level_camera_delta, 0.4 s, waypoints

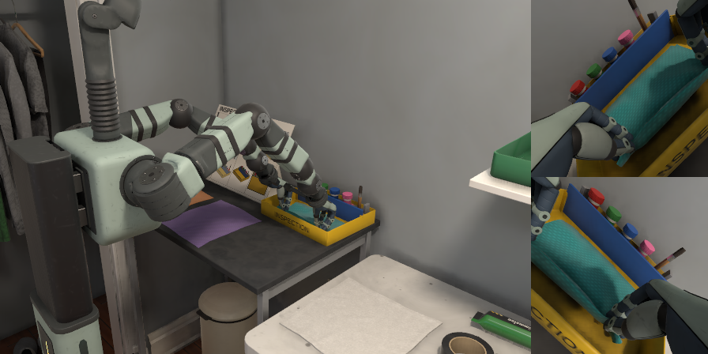R 170 727 1384, -12 99 6, 76 5 65, 0, tips 12 33 105, 17 43 106, 3 41 105, -11 38 103. L 65 725 1505, 5 99 -13, -76 -5 -65, 0, tips 13 -34 106, 18 -44 106, 4 -42 105, -10 -38 102. Base. Camera 757, 0 38 93, 100 0 0

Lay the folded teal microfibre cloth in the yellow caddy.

R501499501t501513496i500492497m501498499r500501500 L501498500t501487496i499508497m500502499r500500500 B500500500
